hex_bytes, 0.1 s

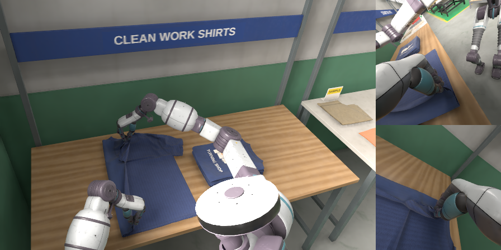R -249 1142 1297, -6 100 -1, -99 -6 -15, 0, tips 21 50 154, 28 66 156, 6 62 156. L -142 1197 815, 0 100 0, -92 0 -39, 0, tips 21 -48 155, 32 -62 155, 5 -62 155. Base. Camera 1262, 5 62 78, 100 -8 0

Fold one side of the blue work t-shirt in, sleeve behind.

7EF7AA8538027EF7EDFFF8008008008008008008008008008047DC81C800800800FFF800800800800800800800800800800800800
